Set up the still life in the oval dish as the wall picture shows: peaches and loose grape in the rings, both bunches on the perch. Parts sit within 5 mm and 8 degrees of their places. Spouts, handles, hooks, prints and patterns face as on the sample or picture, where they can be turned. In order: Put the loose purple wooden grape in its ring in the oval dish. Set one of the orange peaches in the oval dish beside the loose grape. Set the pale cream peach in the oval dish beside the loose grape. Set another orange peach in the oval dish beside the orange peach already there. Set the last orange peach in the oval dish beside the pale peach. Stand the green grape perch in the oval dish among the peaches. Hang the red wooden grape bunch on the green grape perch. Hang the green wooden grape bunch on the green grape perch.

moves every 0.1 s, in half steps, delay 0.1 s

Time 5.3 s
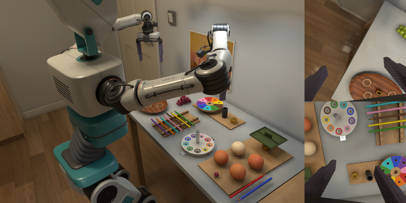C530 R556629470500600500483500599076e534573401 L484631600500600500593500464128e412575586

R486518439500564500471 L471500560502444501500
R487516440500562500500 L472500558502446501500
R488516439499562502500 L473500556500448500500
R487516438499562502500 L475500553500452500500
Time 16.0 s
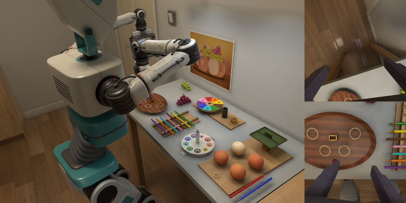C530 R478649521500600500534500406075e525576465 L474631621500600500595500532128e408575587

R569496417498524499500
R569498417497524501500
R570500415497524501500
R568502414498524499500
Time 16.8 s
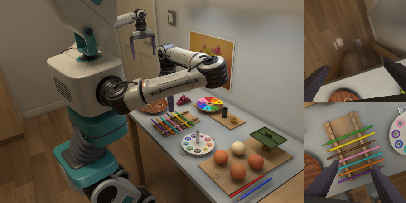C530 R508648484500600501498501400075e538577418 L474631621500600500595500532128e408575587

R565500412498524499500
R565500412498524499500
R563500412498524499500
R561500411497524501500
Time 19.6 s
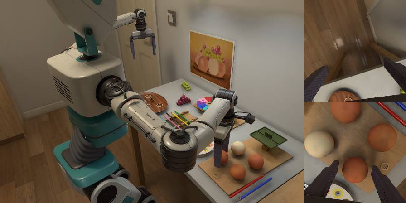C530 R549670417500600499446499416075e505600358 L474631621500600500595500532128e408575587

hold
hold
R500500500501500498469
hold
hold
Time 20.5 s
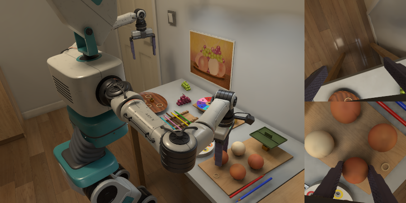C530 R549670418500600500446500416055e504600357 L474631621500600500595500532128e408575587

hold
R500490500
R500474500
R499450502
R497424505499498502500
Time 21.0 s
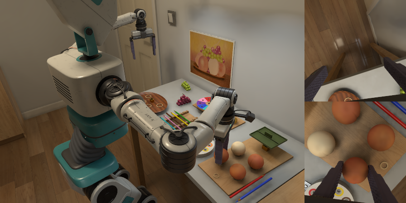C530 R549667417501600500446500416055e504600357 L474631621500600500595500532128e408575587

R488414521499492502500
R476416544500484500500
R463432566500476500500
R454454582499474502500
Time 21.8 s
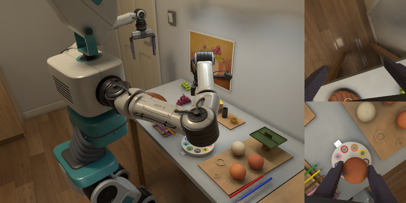C530 R534644444500600499473500404055e520592370 L474631621500600500595500532128e408575587

R446500593502472501500
R443500594502472501500
R443500594502472501500
R443500594502472501500
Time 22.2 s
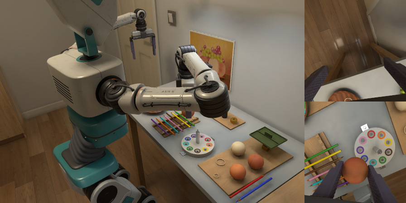C530 R522643464501600499494499400055e531584388 L474631621500600500595500532128e408575587

R443500594502472501500e526468609
R443500594502472501500e517468610
R443500594502472501500
R441500593502472501500
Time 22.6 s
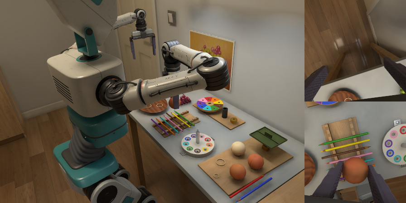C530 R510644485500600499516499401055e537576413 L474631621500600500595500532128e408575587

R442500591502472501500
R442500591503474502500
R442500591502474501500
R442500591503472499500
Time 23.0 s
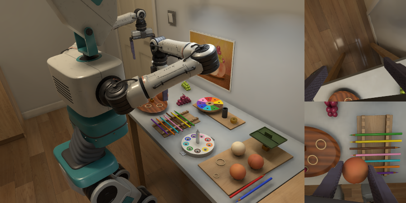C530 R497644505500600499536499407055e536574438 L474631621500600500595500532128e408575587

R441500593503472499500
R442500591502472501500e453498593
R442502591502472501500
R442508591503472499500
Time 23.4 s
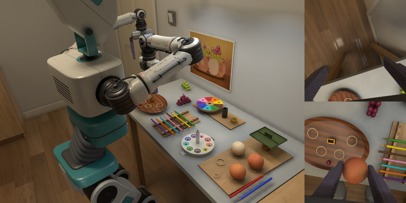C530 R484644525500600499555499417055e527574461 L474631621500600500595500532128e408575587

R444518588503474499500
R447528583502480501500
R461536565502486501500
R479540538
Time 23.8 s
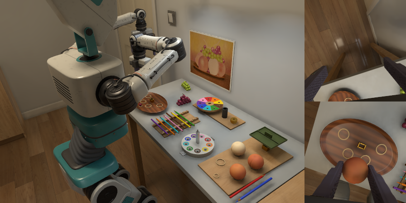C530 R471648543500600499569499428055e513577479 L474631621500600500595500532128e408575587

R492532518
R499516506503500499500
hold
hold
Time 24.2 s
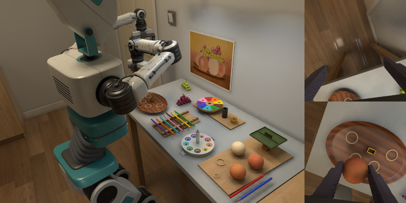C530 R469654547500600500570500429055e509581484 L474631621500600500595500532128e408575587

R503498499
hold
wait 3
R502520501
R502542501
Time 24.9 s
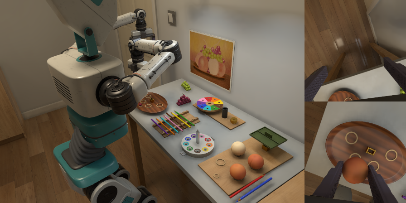C530 R469654547500600500570500429055e509581483 L474631621500600500595500532128e408575587

R500556500
R498560499
R498548499
R500532500
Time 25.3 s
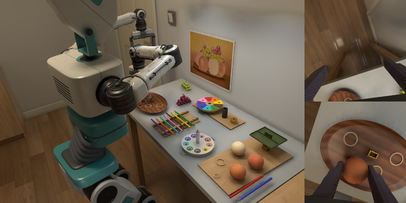C530 R469665547500600500570500429055e509586484 L474631621500600500595500532128e408575587

R500516500
hold
hold
hold
R502498501500500500512
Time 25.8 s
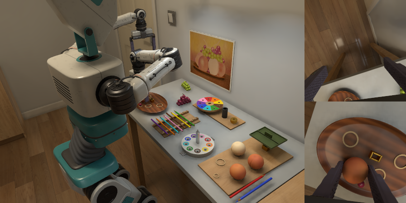C530 R469669547500600500570500429055e509589485 L474631621500600500595500532128e408575587

hold
hold
hold
hold
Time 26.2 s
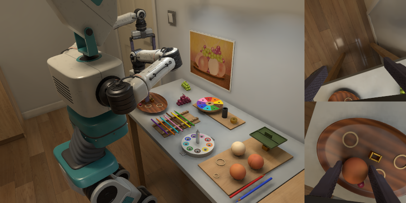C530 R469669547500600500570500429066e509589485 L474631621500600500595500532128e408575587

hold
R500490500
R500472500
R503448495
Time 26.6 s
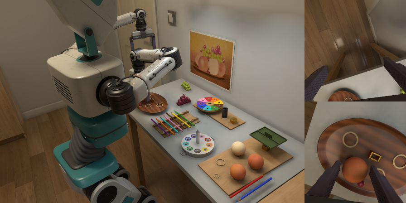C530 R470668547500600500570500429067e509588485 L474631621500600500595500532128e408575587

R511426485499498502500
R526422469499498502508
R545436447496496503500
R558456429495492504500
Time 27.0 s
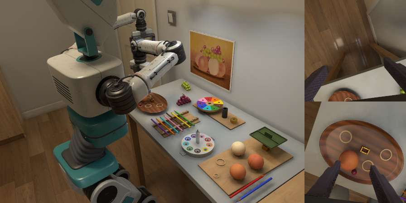C530 R474652542499600500571501430067e513581480 L474631621500600500595500532128e408575587

R564474421495492504500
R566486418494492503500
R568494419494492503500
R568498419494492503500
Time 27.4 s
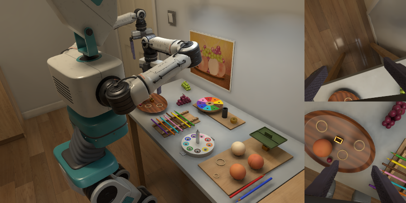C530 R488647525497600497575501434075e526578464 L474631621500600500595500532128e408575587

R569500417494492503500
R569500417494492503500
R569500417494492503500
R566500418494492503500e521504413
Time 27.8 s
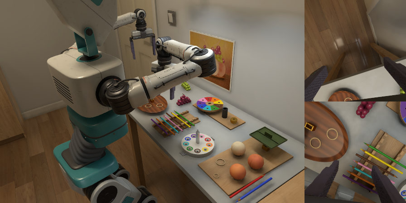C530 R503647507494600493579501439075e536580445 L474631621500600500595500532128e408575587

R566500418495492502500
R568500419495492502500
R570500420494492503500
R570500420494492503500
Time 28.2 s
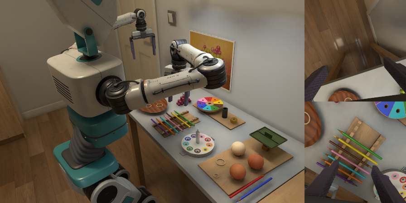C530 R518647489492599490583501444075e539582425 L474631621500600500595500532128e408575587

R568500419495492502500
R567500416495492502500
R569500417495492502500e487506433
R570500420495492502500e485502441
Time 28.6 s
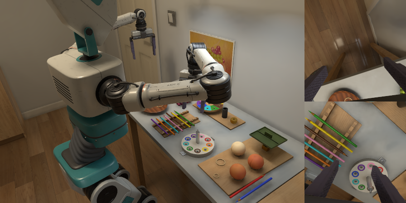C530 R533647471491599486586501449075e538585407 L474631621500600500595500532128e408575587

R568498419495492502500
R567500416495490502500
R569500417493490501500
R570502420493492501500
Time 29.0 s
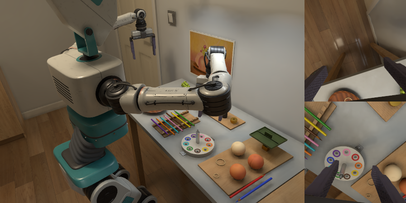C530 R548647452490598482589501455075e534587394 L474631621500600500595500532128e408575587

R570506420495492502500
R567512421495492502500
R563518423495494502500
R552524440496496500500
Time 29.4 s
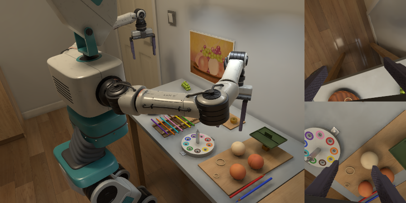C530 R563649435489597477592501460075e531589387 L474631621500600500595500532128e408575587

R533528461
R517524482
R506512494
hold
